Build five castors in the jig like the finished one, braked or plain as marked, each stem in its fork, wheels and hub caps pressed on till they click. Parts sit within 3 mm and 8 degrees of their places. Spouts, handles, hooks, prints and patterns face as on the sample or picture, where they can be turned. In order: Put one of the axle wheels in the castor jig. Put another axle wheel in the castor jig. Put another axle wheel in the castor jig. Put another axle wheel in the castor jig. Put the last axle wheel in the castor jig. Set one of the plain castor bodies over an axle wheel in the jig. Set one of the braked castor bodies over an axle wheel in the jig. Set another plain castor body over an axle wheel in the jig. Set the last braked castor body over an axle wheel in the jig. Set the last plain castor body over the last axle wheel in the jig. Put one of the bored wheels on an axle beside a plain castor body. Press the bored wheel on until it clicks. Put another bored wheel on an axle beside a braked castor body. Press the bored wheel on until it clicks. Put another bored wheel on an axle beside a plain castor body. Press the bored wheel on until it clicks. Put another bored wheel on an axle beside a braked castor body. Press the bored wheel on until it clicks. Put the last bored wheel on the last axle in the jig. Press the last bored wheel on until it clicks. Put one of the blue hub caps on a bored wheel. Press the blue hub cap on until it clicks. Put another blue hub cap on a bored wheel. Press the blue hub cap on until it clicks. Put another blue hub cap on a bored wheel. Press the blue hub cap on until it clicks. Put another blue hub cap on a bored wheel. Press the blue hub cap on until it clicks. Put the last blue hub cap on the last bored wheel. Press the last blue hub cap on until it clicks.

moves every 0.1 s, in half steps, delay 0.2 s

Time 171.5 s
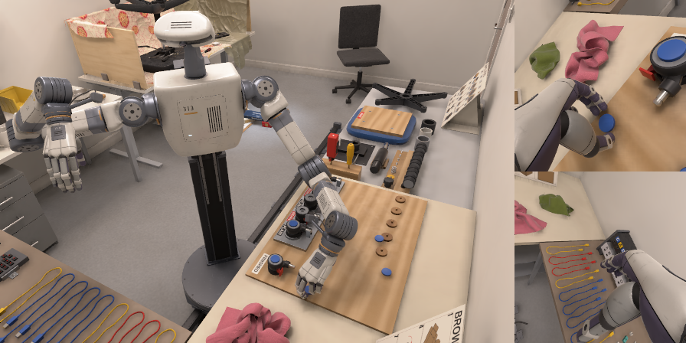C535 R371634447500600500525500403096t515488623i521606624m504606625r487607622l472604602e304632503 L523730423500600500575501566034t515478624i524429625m507429625r490460566l479461560e537691517

Lt500502500i500505500m500500499
Lt500495499i499501499m500503499
Lt501489498i499502499m500505499r500500497l500500498
Li499501499l501500497
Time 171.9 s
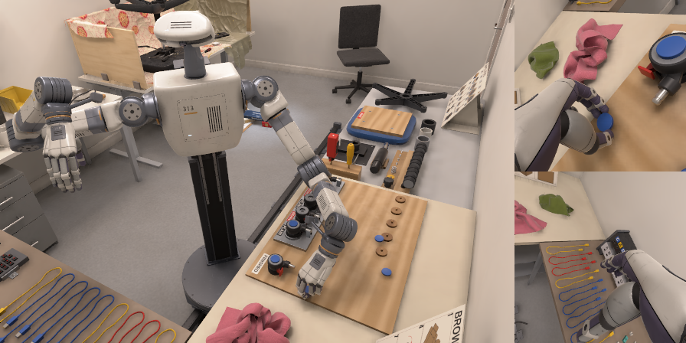C535 R370634447500600500525500403096t515488623i521606624m504606625r487607622l472604602e304632503 L523731423500600499575501566026t515475625i524434626m507434625r490460566l479461560e537691517

Lt501491498i500503499r500500497
L500498500r500500497l501499497
L500484500m499505498r500500497
L500466500500502500500r500500497l500500498
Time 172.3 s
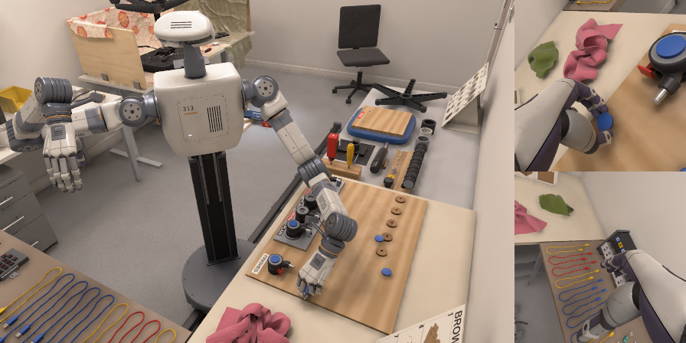C535 R371634447500600500525500403096t515488623i521606624m504606625r487607622l472604602e304632503 L523732423500600499575501566024t515473624i524433625m507434626r490460563l479461557e537691517

L500438500r500500497l500500498
L500422506500504500500
L501424532500506500500
L503444563500506500500t500492498r500499498l500499498
